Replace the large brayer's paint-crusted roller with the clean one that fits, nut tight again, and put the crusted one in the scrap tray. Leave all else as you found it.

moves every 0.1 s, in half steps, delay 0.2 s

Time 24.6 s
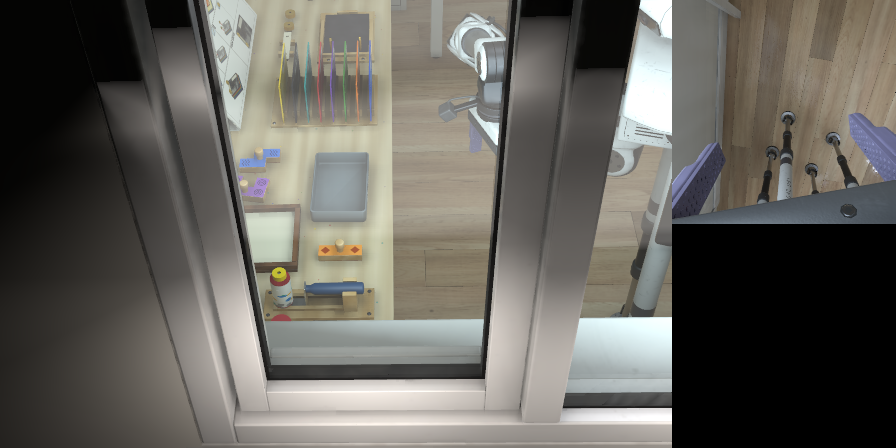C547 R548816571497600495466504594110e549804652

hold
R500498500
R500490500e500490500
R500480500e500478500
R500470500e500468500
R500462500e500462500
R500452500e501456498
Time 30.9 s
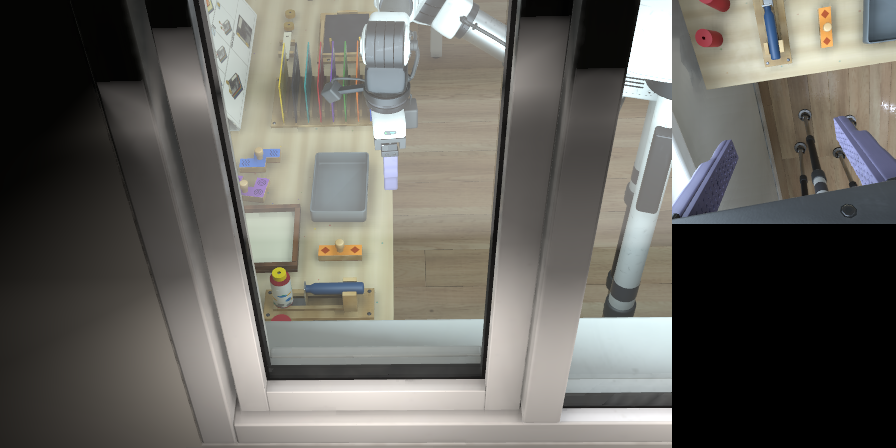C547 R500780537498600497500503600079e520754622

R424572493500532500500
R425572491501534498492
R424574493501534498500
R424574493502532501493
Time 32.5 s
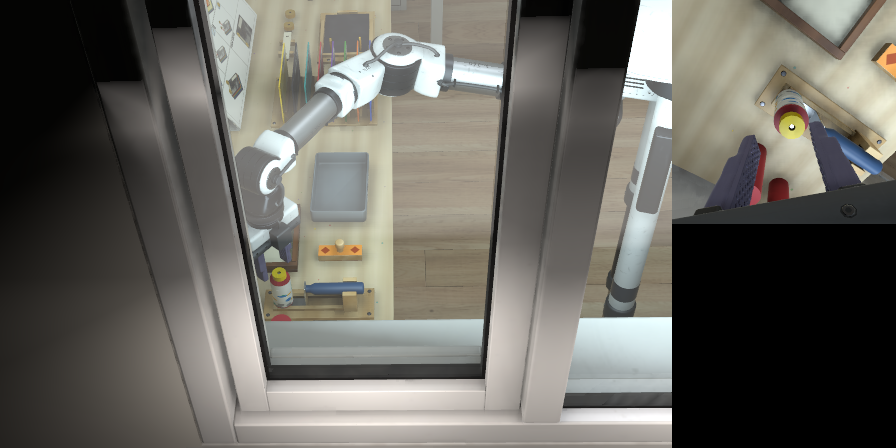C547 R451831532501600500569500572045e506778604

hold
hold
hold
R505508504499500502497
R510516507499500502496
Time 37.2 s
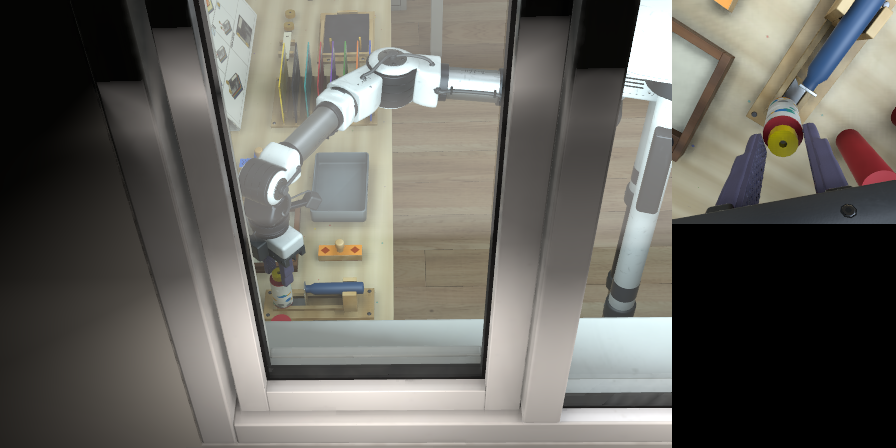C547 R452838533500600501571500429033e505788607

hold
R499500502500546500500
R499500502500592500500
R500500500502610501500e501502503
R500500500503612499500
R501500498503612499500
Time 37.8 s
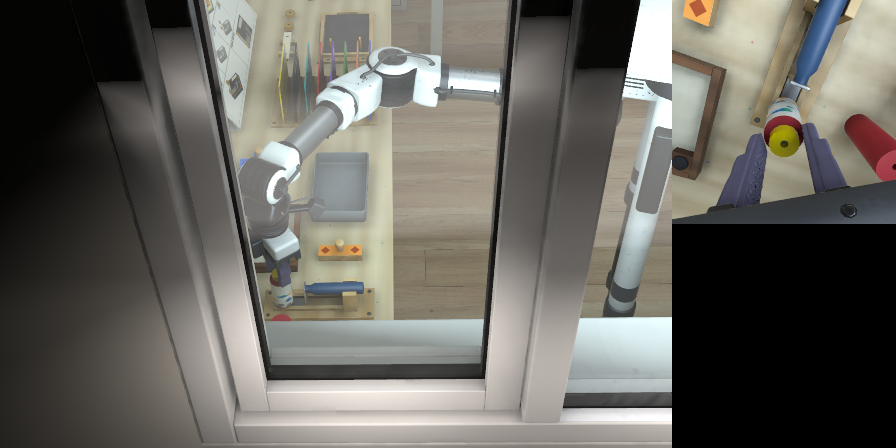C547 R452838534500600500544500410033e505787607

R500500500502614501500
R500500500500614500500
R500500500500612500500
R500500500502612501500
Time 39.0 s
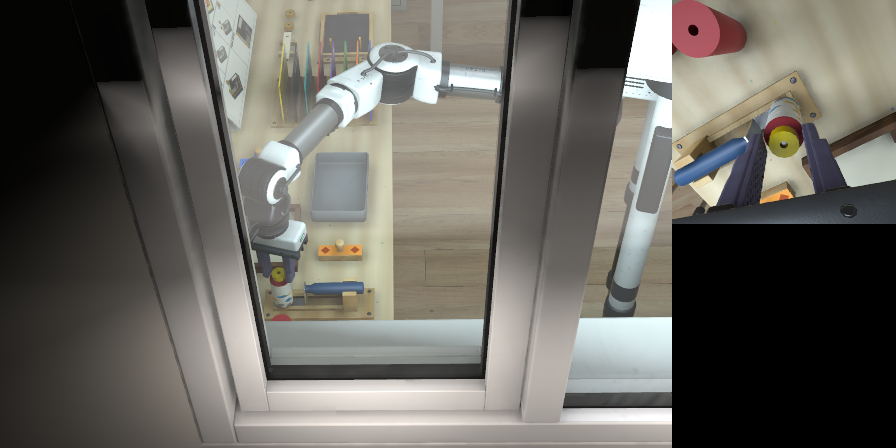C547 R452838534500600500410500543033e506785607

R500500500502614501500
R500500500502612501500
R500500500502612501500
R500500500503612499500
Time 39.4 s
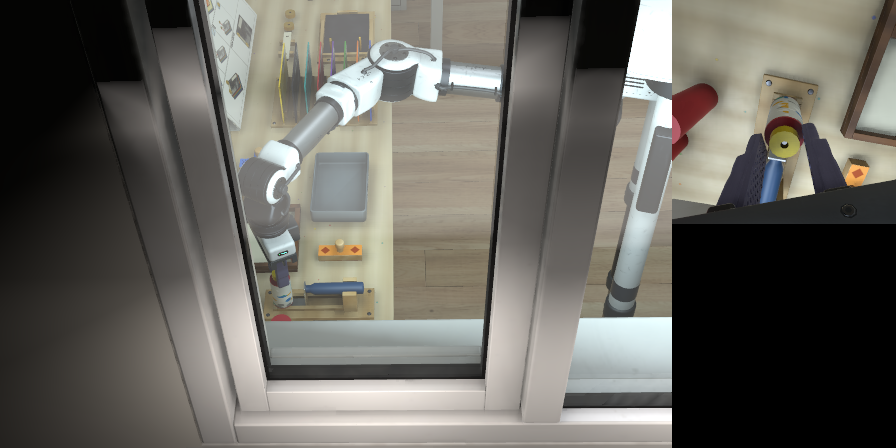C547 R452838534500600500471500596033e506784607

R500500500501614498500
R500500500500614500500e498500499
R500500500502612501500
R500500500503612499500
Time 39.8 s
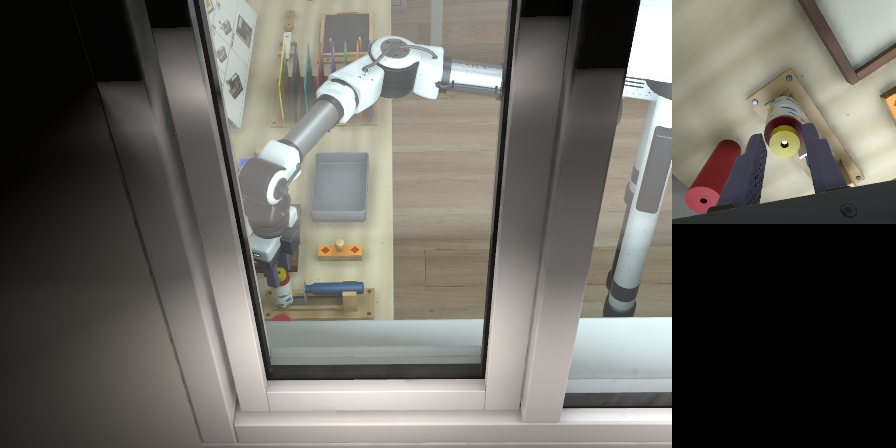C547 R452838534500600500550500587033e506782607

R500500500503612499500
R500498500500614500500
R500500500500606500500
R500500500500568500500
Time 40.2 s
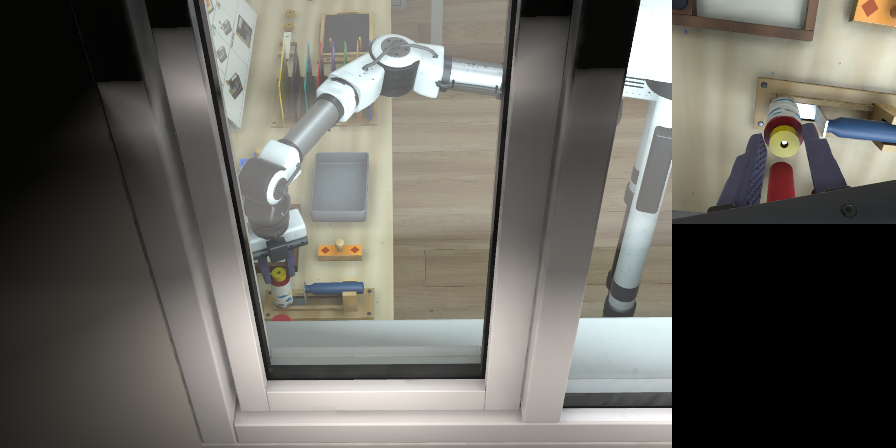C547 R452838534500600500598500522033e506781607

hold
hold
R500500500501500498467
hold
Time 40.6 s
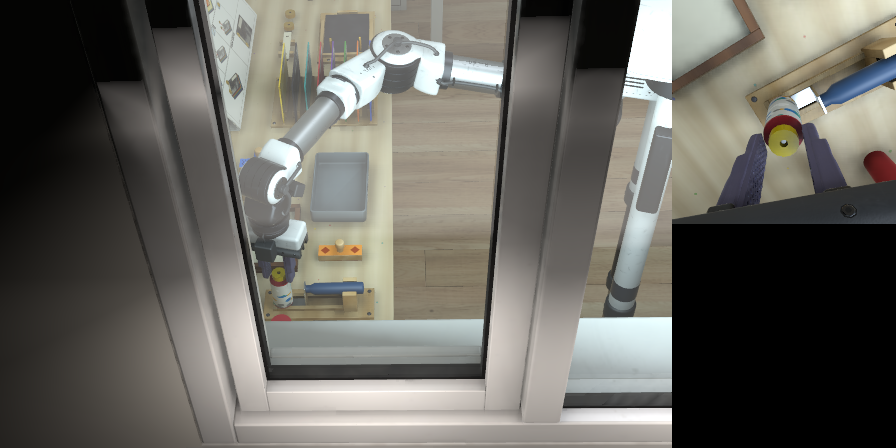C547 R452838534500600500596500471033e507779607

hold
hold
hold
hold
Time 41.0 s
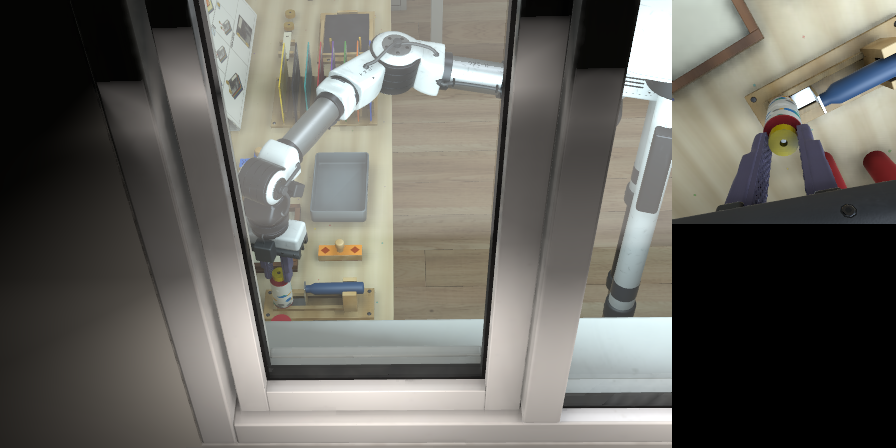C547 R452838533500600500596500471024e506779606

R499500502500492500500
R499500502499454502500
R500500500499412502500
R500500500499390502500
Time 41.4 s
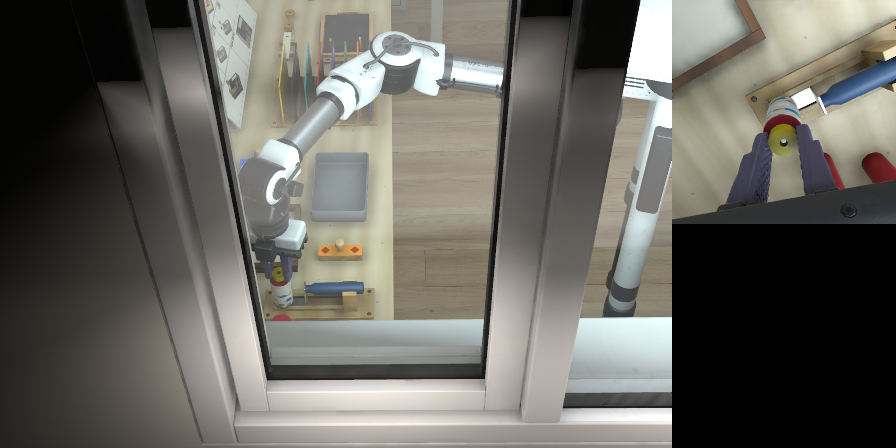C547 R452838534500600500597500477023e506779606

R500500500498388499500
R500500500498388499500
R500500500497386501500
R501500498497386501500
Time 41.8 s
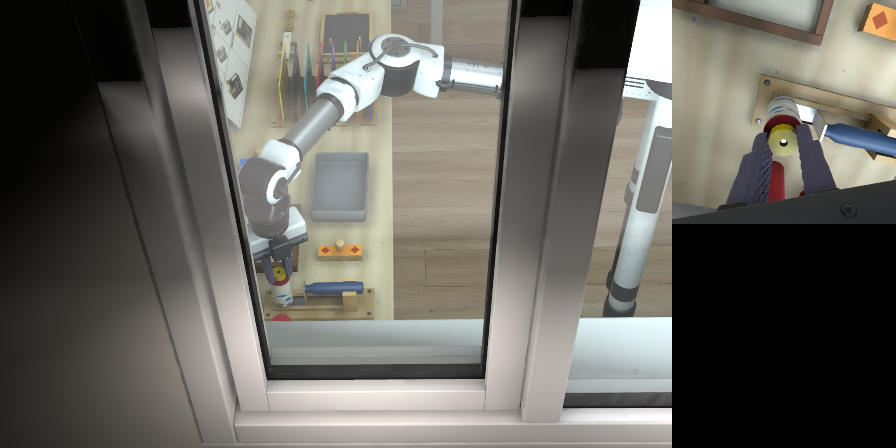C547 R452838534500600500585500552023e506781607

R500500500497388501500
R498500499497388501500
R498500499497386501500
R501500498497386501500
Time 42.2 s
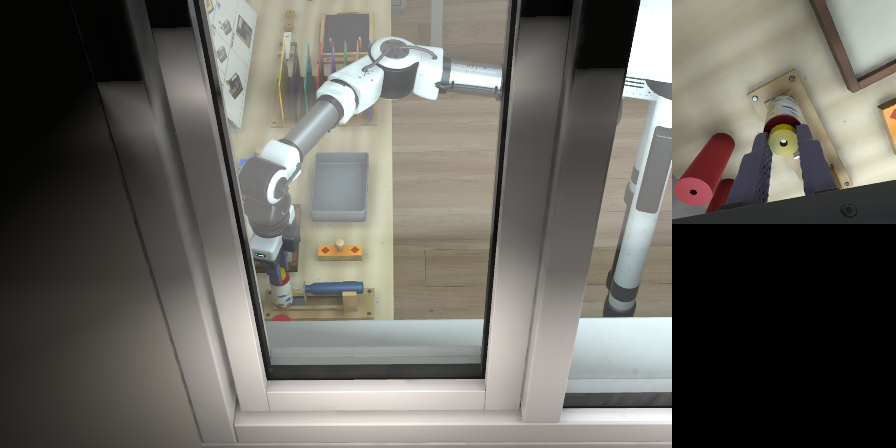C547 R452838534500600500519500598023e506783607

R501500498497386501500
R501500498498386499500
R501500498498388499500
R501500498498388499500
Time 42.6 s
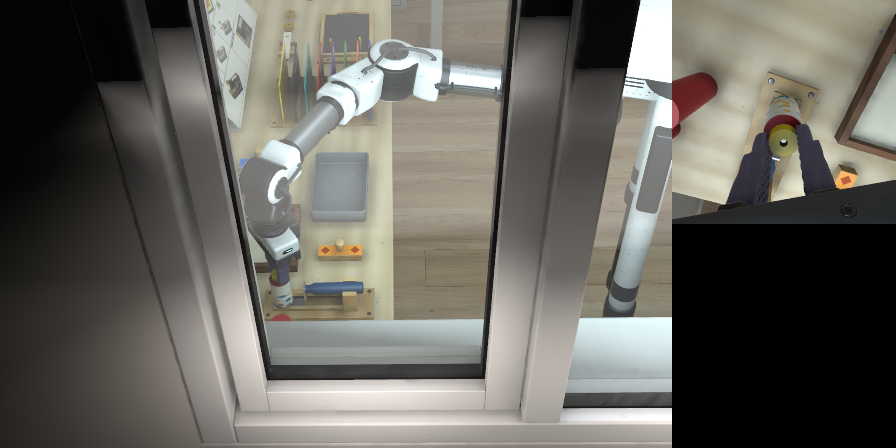C547 R452838534500600500440500580023e506784607

R500500500496386498500
R500500500496386498500
R500500500498388499500
R500500500500388500500
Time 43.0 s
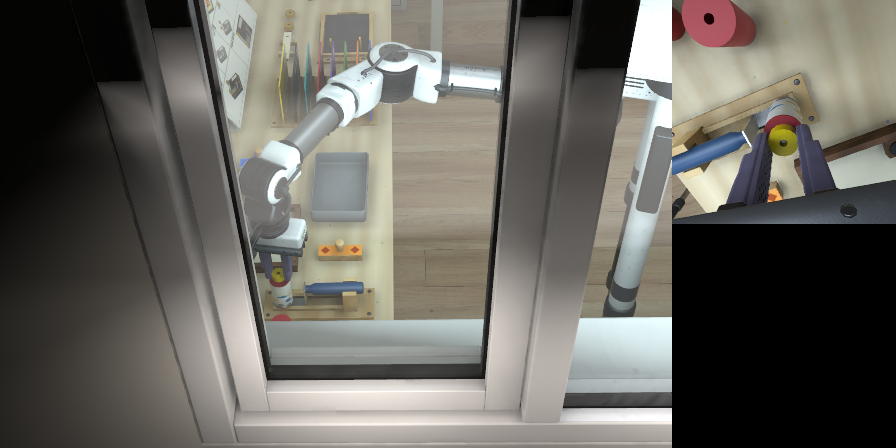C547 R452838534500600500401500510023e506785607

R500500500500386500500
R500500500498386499500
R500500500497386501500
R500500500497388501500
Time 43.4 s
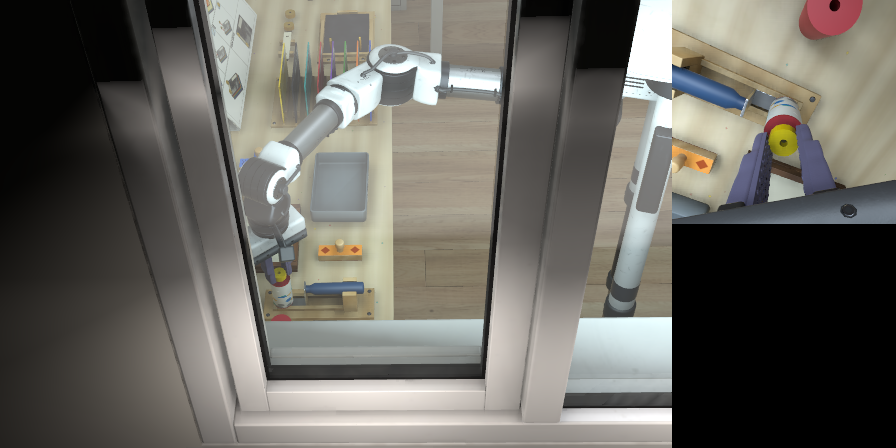C547 R452838534500600500425500434023e505786607

R500500500498388499500
R500500500498386499500
R500500500498386499500
R502500501497388501500
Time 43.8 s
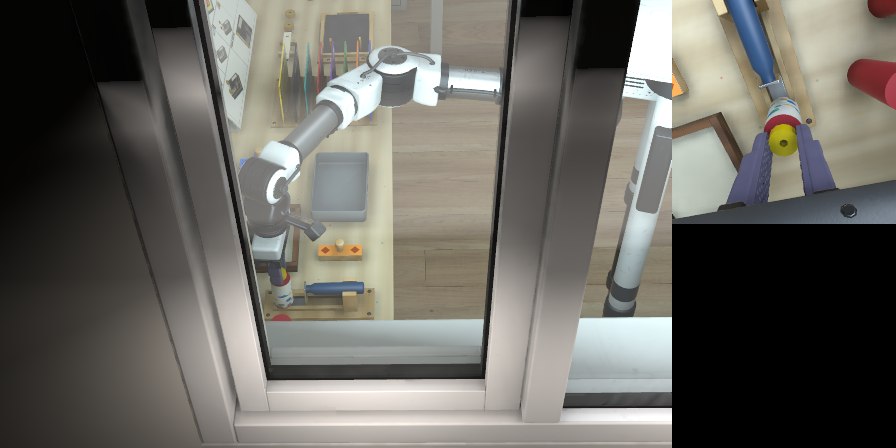C547 R452838534500600500498500400023e505787607

R500500500497394501510
R500500500500432500500
hold
R501500498500496500500
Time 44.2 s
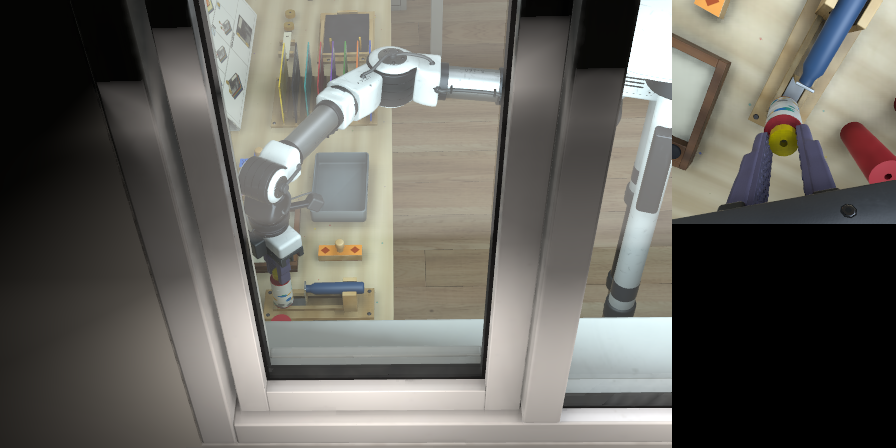C547 R452838534500600500568500427023e505788607

hold
hold
hold
hold
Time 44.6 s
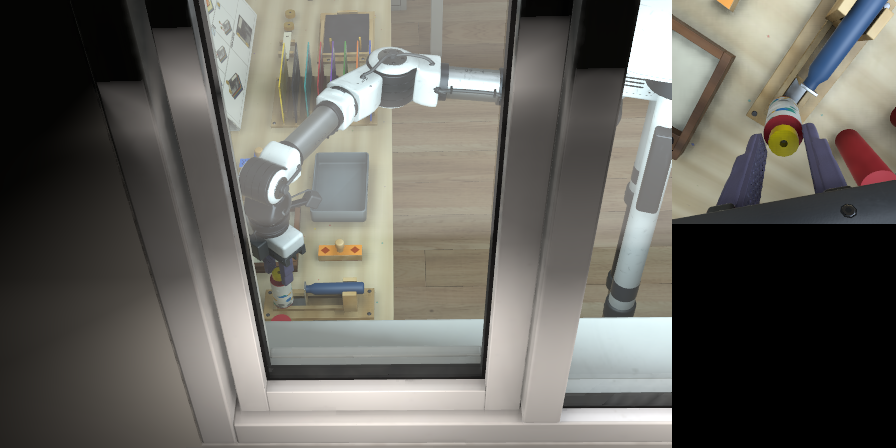C547 R452838533500600500572500430033e505788607

R499500502500546500500
R499500502501592498500
R500500500503612499500e502504501
R501500498502612501500
R500502500502614501500
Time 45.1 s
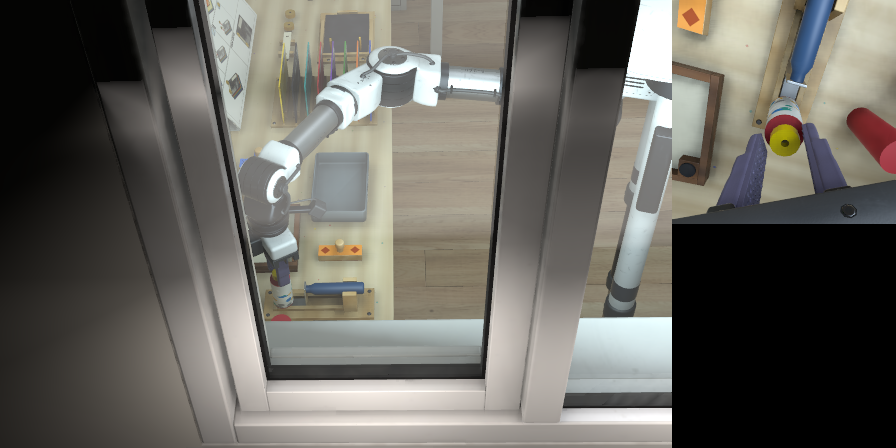C547 R452837534500600500536500407033e505787607

R500500500500614500500
R500500500501612498500
R500500500503612499500
R500500500503614499500
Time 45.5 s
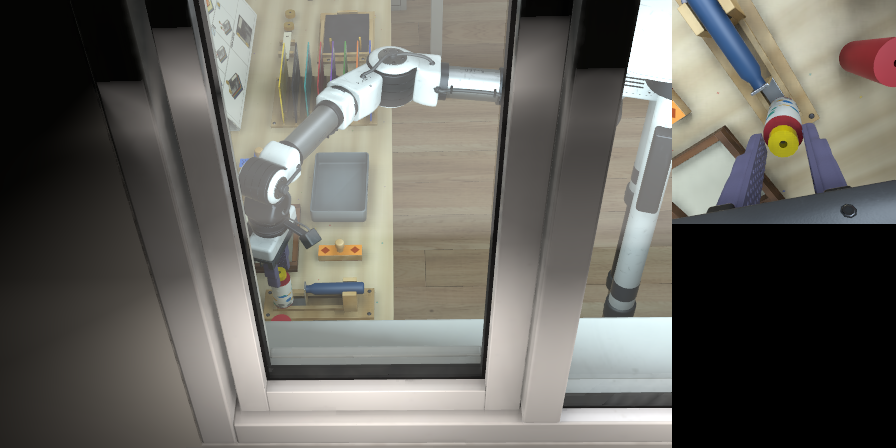C547 R452838534500600500456500410033e505787607

R500500500502614501500
R500500500502612501500
R500500500500612500500
R500500500500614500500
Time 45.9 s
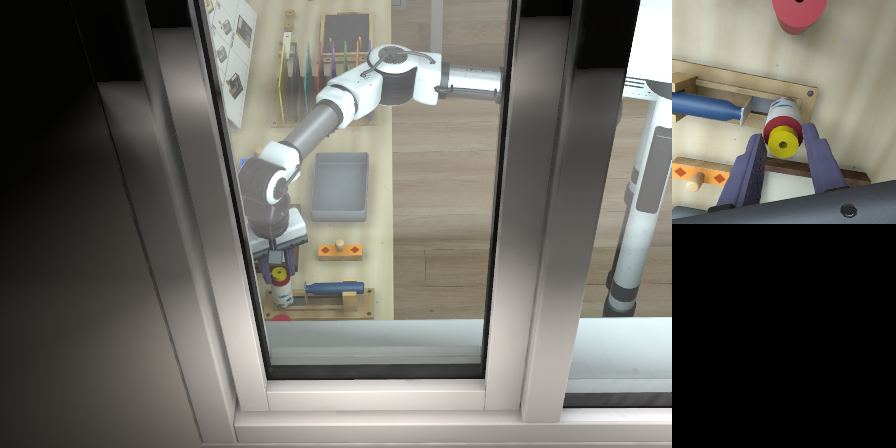C547 R452838534500600500404500472033e505786607

R500500500502614501500
R500500500503612499500
R500498500503612499500e502500501
R500500500502614501500
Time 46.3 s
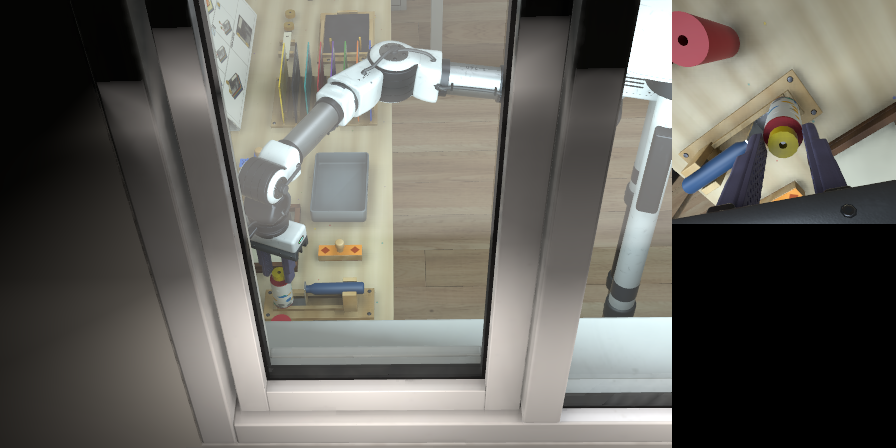C547 R452838534500600500414500552033e506785607

R500500500502614501500
R500500500500612500500
R500500500500612500500
R500500500503614499500
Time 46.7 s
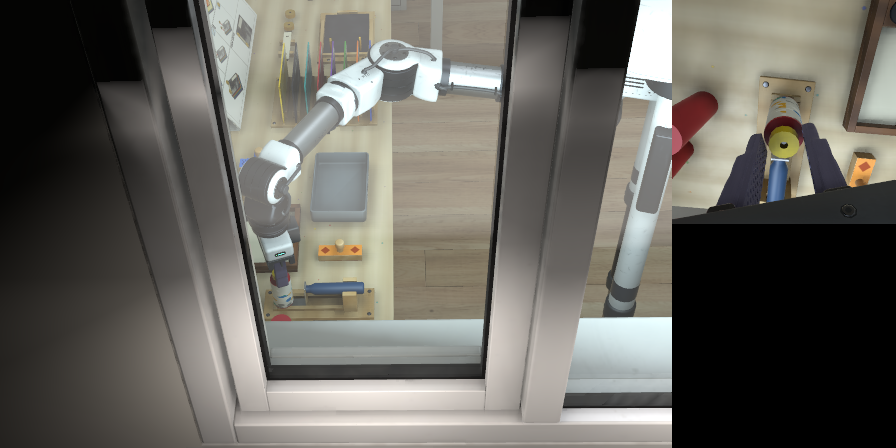C547 R452838534500600500480500598033e506784607

R500500500503614499500
R501500498502612501500
R500500500502612501500
R500498500500612500500
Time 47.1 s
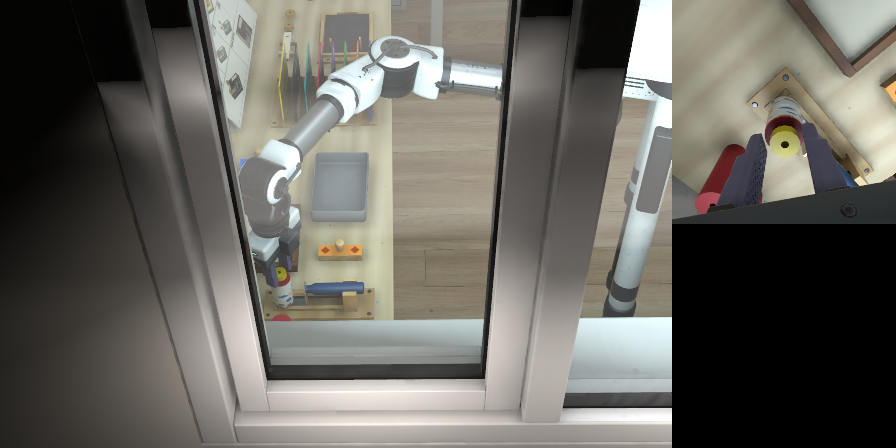C547 R452838534500600500559500581033e506782607

R500500500501614498500
R500500500501614498500e499500497
R500500500503606499500
R500500500500566500500
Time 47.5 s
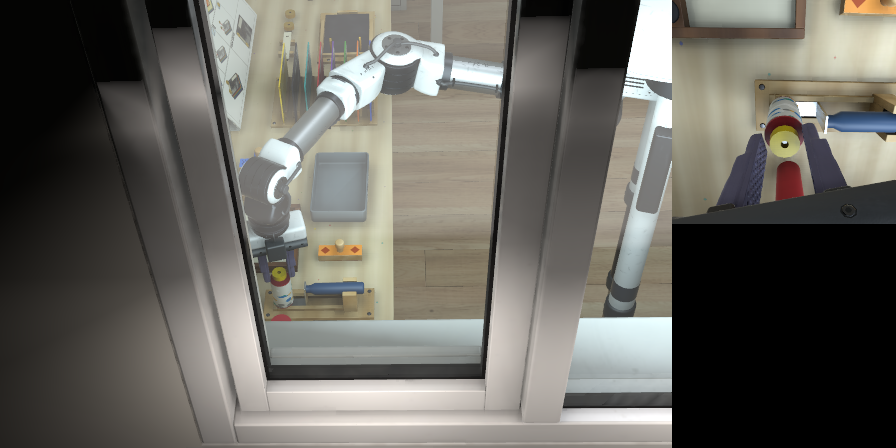C547 R452838534500600500599500511033e506780607

R500500500500524500500
R500500500500504500500
R500500500500500500467
hold
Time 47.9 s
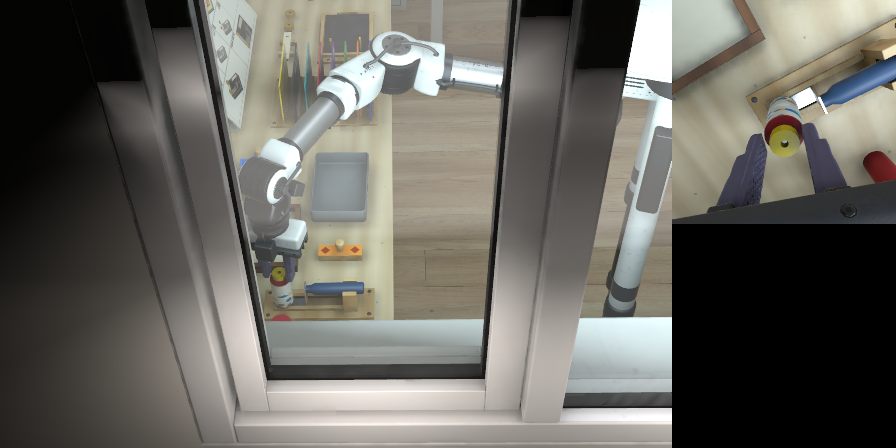C547 R452838534500600500596500472033e506780607

hold
hold
hold
hold
R500500500500492500500
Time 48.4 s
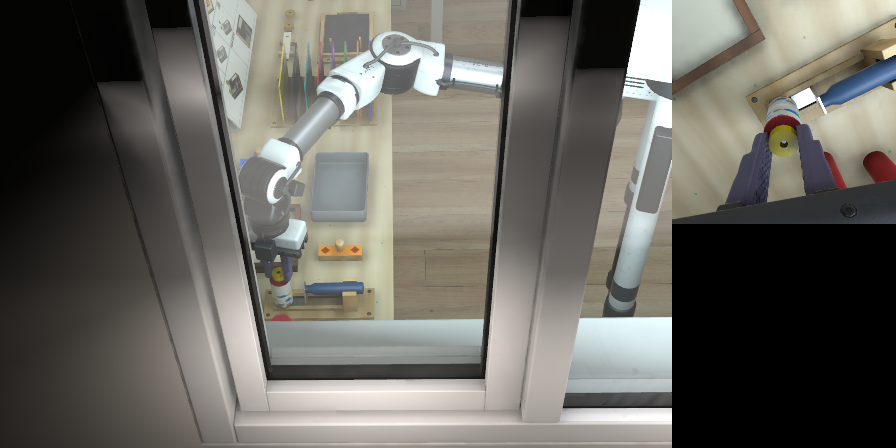C547 R452838534500600500596500472023e506779607

R500500500500454500500
R500500500500412500500
R500500500498392499500
R500500500497388501500
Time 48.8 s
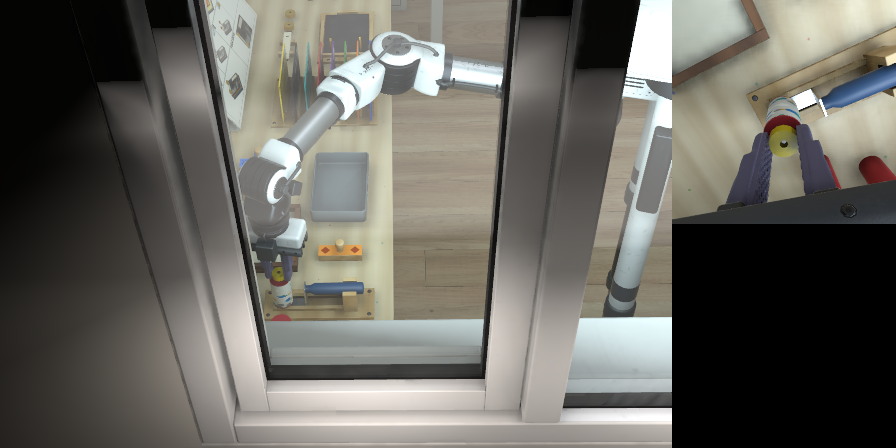C547 R452838534500600500599500485023e506780607

R500500500497388501500
R500500500497388501500
R500500500500386500500
R500500500499386502500
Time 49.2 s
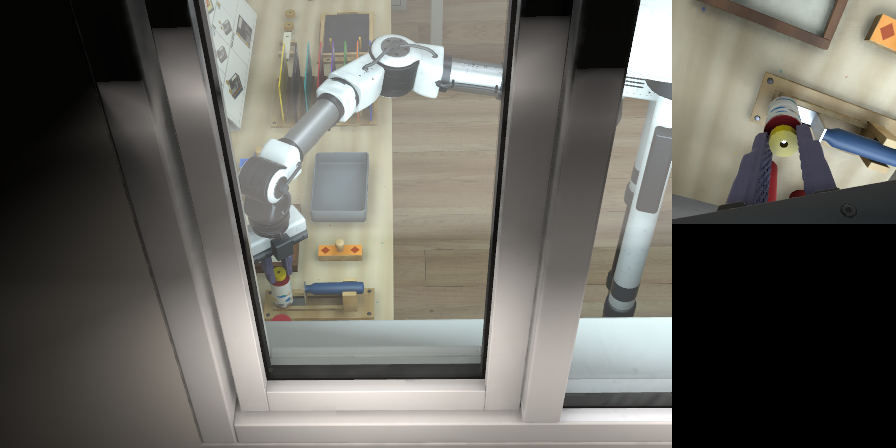C547 R452838534500600500579500561023e506782607

R500500500497386501500
R500500500498388499500
R501500498498388499500
R501500498497386501500
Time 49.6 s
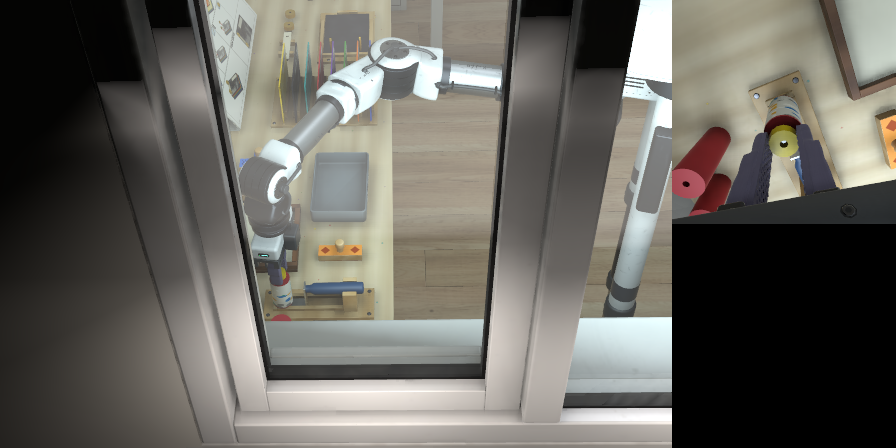C547 R452838534500600500509500600023e506783607

R500500500497386501500
R500500500498386499500
R501500498498388499500
R501500498498388499500
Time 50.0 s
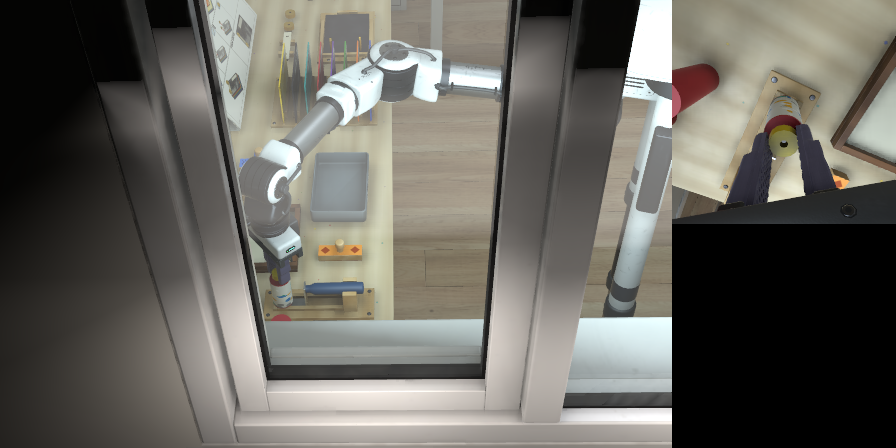C547 R452837534500600500433500574023e506784607

R500500500496386498500
R500500500496386498500
R500500500498388499500
R500500500498388499500
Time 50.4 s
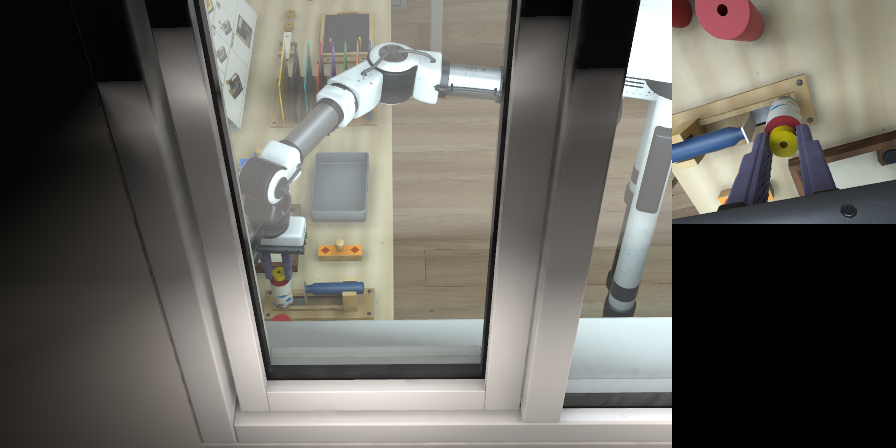C547 R452837534500600500400500500023e506786607

R500500500498386499500
R500500500498386499500
R500500500498386499500
R500500500498388499500
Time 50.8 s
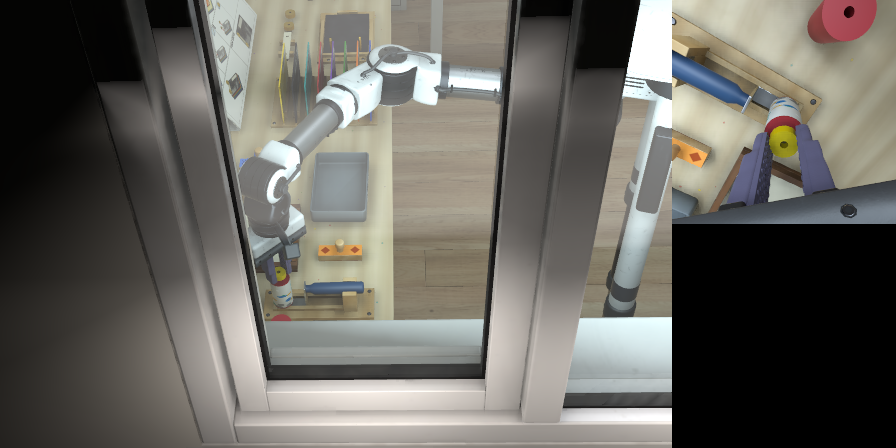C547 R452837534500600500432500427022e505787607

R500500500498388499500
R500500500497386501500
R500500500497386501500
R500500500498394499511
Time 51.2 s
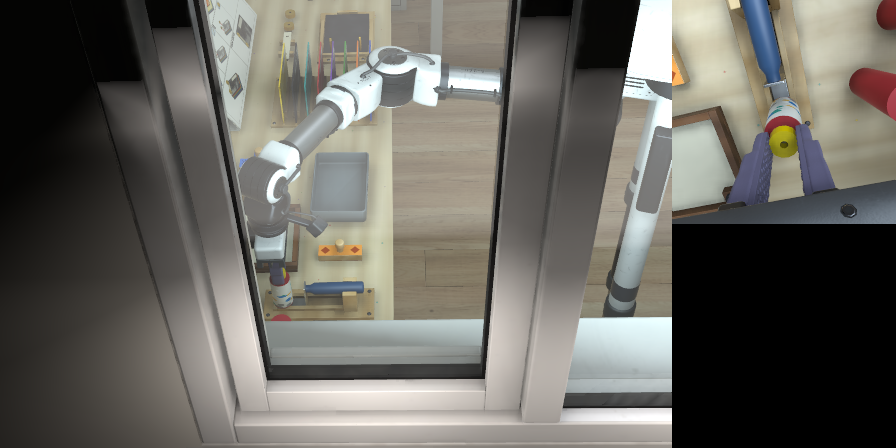C547 R452837534500600500508500400022e505787607

R501500498500434500500
R501500498500474500500
hold
hold
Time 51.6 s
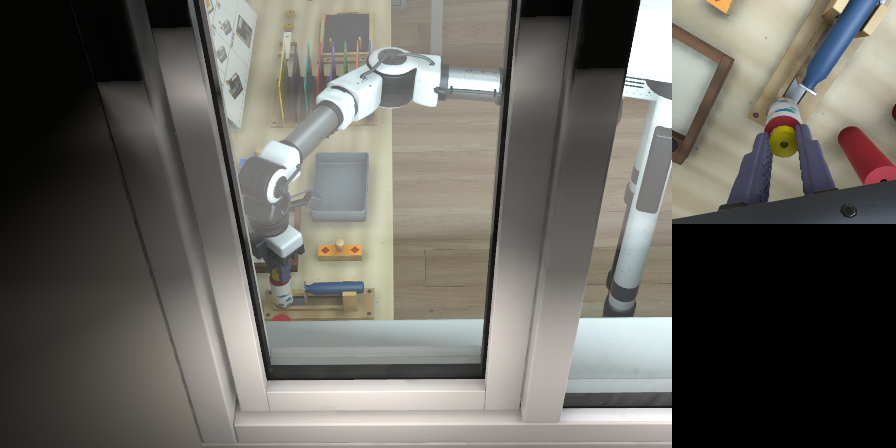C547 R452837534500600501570501429022e505788607

hold
hold
hold
R500500500500546500500
R500500500500592500500
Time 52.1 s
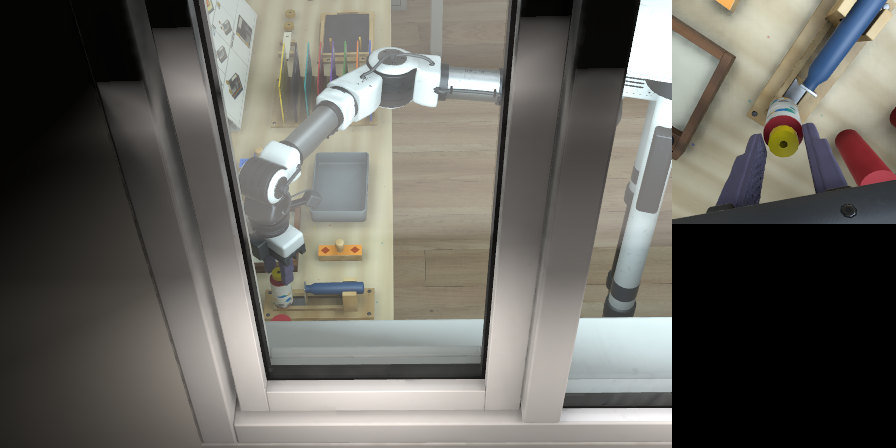C547 R452837534500600500572500430033e505788607

R500500500502612501500
R499500502503614499500e499504497
R500500500501614498500
R500502500500612500500
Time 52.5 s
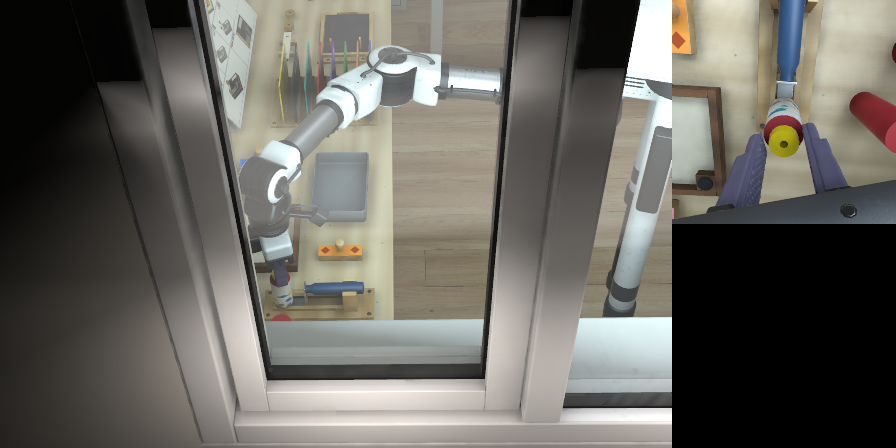C547 R452837534500600500516500401033e505787607

R500500500502612501500
R500500500503614499500
R500500500503614499500
R500500500502612501500
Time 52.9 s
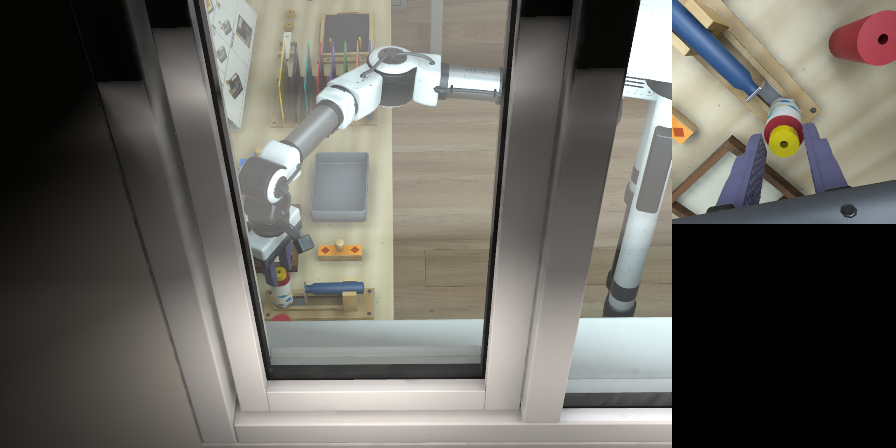C547 R452837534500600500438500421033e505787607

R500500500500612500500
R500500500500614500500
R500500500502614501500
R500498500502612501500
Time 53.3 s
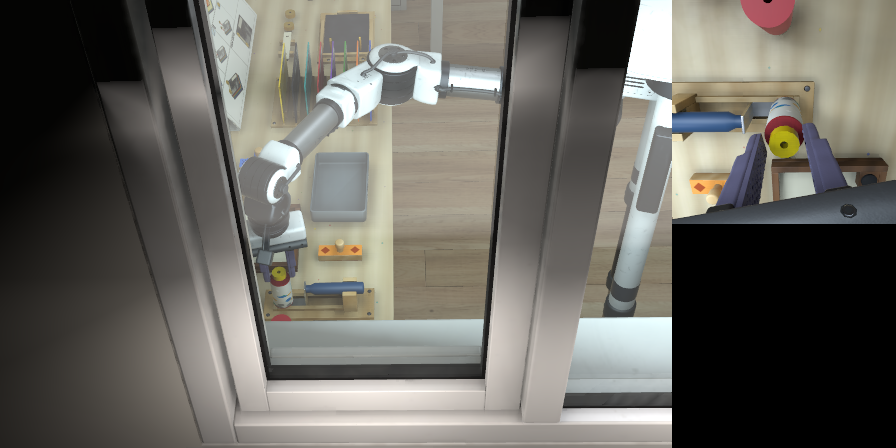C547 R452838534500600500400500492033e505786607

R500500500501612498500
R500500500501612498500
R500500500502614501500e500498500
R500500500502614501500
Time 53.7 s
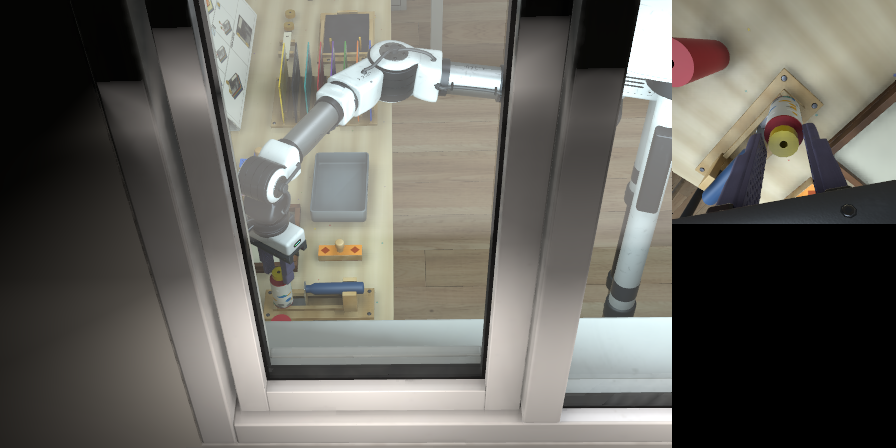C547 R452837534501600500427501568033e506785607

R500500500503612499500
R500500500503612499500
R501500498502614501500
R500500500500614500500
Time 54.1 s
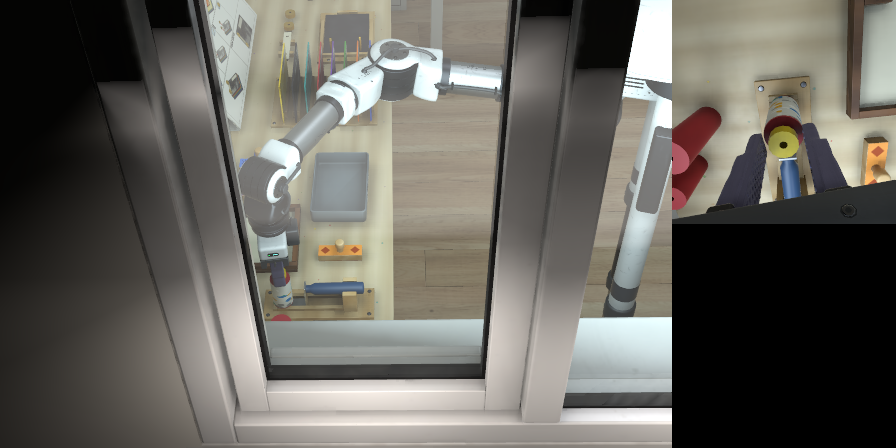C547 R452837534500600500500500600033e506784607

R500500500500612500500
R500500500503612499500
R500500500503614499500
R500498500502614501500e499496497
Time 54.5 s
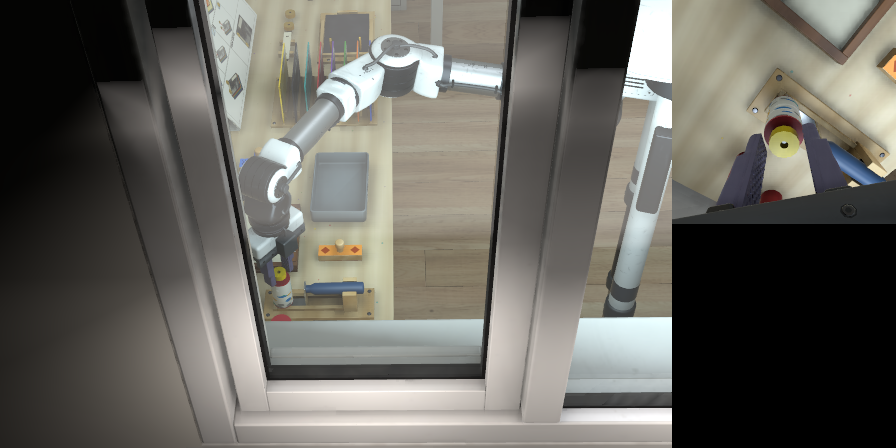C547 R452838534500600500574500567033e506782607

R500500500500612500500
R500502500500604500500
R500500500501568498500
hold
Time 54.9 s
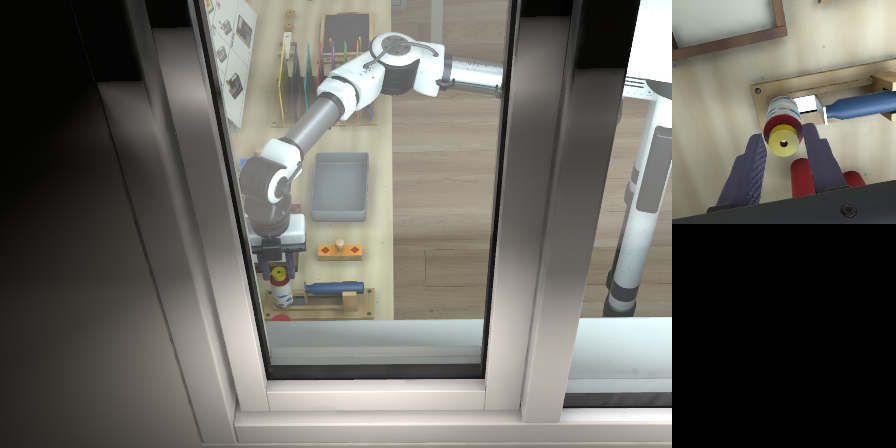C547 R452837534500600500600500492033e506780607

R500500500500504500500
R499500502500500500467
hold
hold
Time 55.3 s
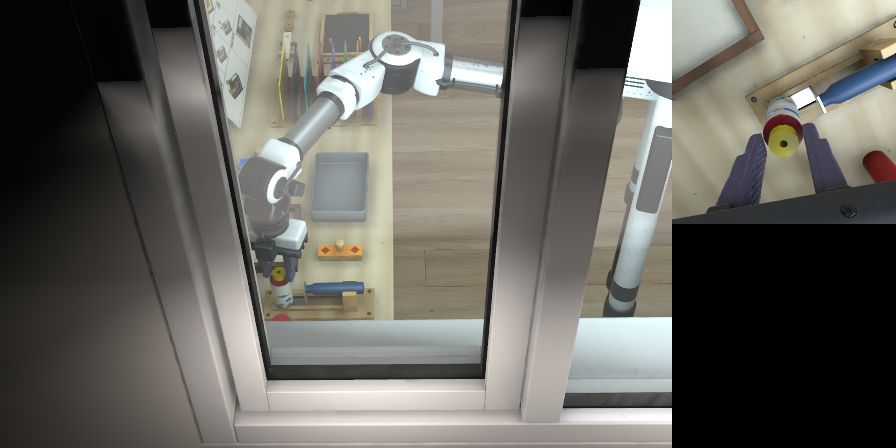C547 R452837534500600500596500471033e506779607

hold
hold
hold
R501500498500492500500
R501500498500454500500
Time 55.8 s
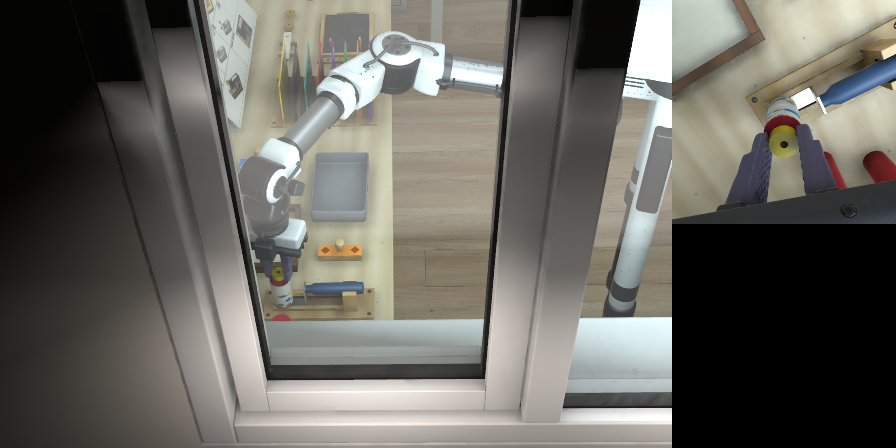C547 R452837534500600500596500471024e506779607

R500500500499412502500
R500500500497392501500
R500500500498388499500
R501500498498386499500
